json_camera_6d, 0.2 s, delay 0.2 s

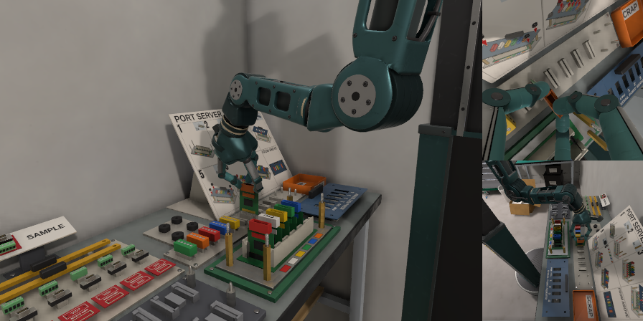R 22 51 764, 31 75 59, 95 -23 -21, 24, tips 0 -27 152, -3 -2 138, -26 15 152. Base. Camera 320, -3 -98 -22
{"arm": {"position": [0.022, 0.051, 0.764], "rotation": [0.020, -0.623, 0.782, 0.950, -0.233, -0.209], "gripper": 0.024, "thumb": [0.000, -0.027, 0.152], "index": [-0.003, -0.002, 0.138], "middle": [-0.026, 0.015, 0.152]}, "base": [0.000, 0.000, 0.000]}

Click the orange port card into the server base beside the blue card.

{"arm": {"position": [0.061, 0.016, 0.722], "rotation": [0.012, -0.633, 0.774, 0.946, -0.244, -0.214], "gripper": 0.008, "thumb": [0.000, 0.000, 0.139], "index": [-0.002, -0.001, 0.139], "middle": [0.007, -0.004, 0.132]}, "base": [0.000, 0.000, 0.000]}
